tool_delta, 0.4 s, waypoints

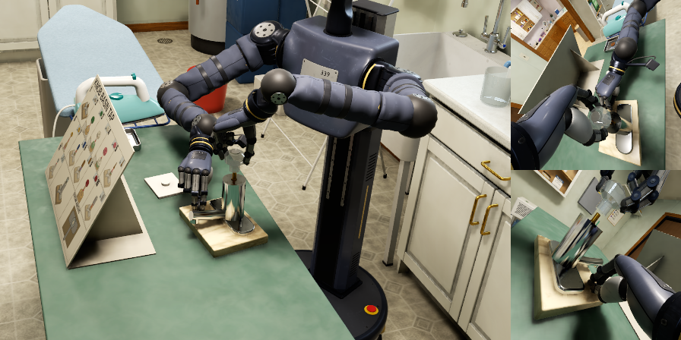R -80 883 1352, -5 85 -52, -7 -52 -85, 0, tips 16 48 122, 25 53 126, 6 51 126, -10 42 58, -22 42 53. L -3 723 1319, 1 100 -1, 88 -1 -48, 41, tips 15 -15 125, 24 -72 125, 6 -71 125, -10 -43 56, -22 -41 51. Camera 919, 3 50 87, 100 -6 0

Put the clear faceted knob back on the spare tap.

R499493513503500501500t500501500i498495498m500494497r500500500l500500500 L498500506499501500485t501484498i499508498m500508498r500501500l500500501
